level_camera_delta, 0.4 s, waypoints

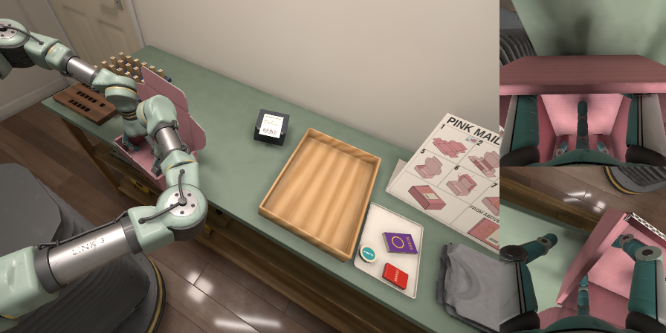R -192 642 445, 6 100 -5, -76 8 64, 87, tips 0 -51 146, 43 27 147, -45 28 146. L -335 664 568, 2 100 0, 18 -1 98, 56, tips 0 35 145, 29 -18 144, -33 -19 145. Base. Camera 680, 6 80 60, 100 -7 0

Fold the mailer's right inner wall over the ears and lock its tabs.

R514504491500501500485t500501500i500488499m505484499 L494514503499499502505t500503501i504499502m499500501 B500500500
